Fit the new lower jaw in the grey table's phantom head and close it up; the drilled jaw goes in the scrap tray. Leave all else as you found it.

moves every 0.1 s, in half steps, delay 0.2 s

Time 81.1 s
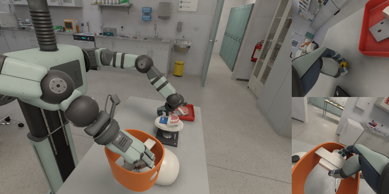C528 R500586327524591535582500443054t513506605i520574605m505571605r492537547e408512304 L534644452500600500565500424018t513476604i520447605m506445606r492466552e501553438

L496482500i499507498r500500498
L496464497500496500500m500510496r500500498
Rt501528495i499486499 L494442487500486500500t501482495r500499498
L493426475500476500500t501482494i498508497
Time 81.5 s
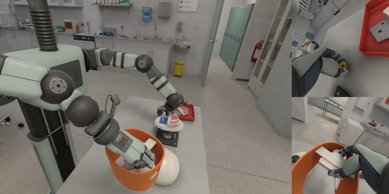C528 R500586327524591535582500443054t514506605i520574605m504571605r492537547e408512304 L534643452500600500565500424018t513476604i520447605m505445605r492466550e501552439

L492412465500468500500m500511495r500499499e487458473
L489406461500466502500r500499499e482458466
L489404461500466502500t501481494
L489410457498464500500t501480493r500499499
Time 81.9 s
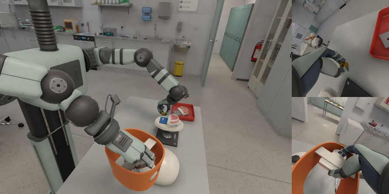C528 R500586327524591535582500443054t513506605i520574605m504571605r492537547e408512304 L534625446500600500578500438018t513476605i519448605m505445605r492465548e498540434

L487434443498464500500t502478492i499509497m500512495
L485464429500464502500e486502471
L484492423500466502500e491516475
L485510427500472500500m499512495e498526484
